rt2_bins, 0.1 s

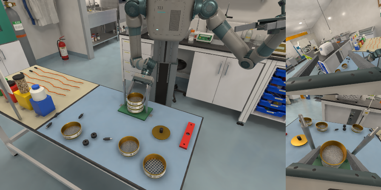R 473 -150 99, 75 -24 -61, -31 -95 0, 104. L 494 361 557, 51 -86 -7, -84 -48 -27, 128. Base. Camera 1293 21 712, -81 -12 -57, -16 99 2

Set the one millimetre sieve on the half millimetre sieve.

0 128 128 128 128 128 128 29 128 128 128 128 128 128 0 128 128 128
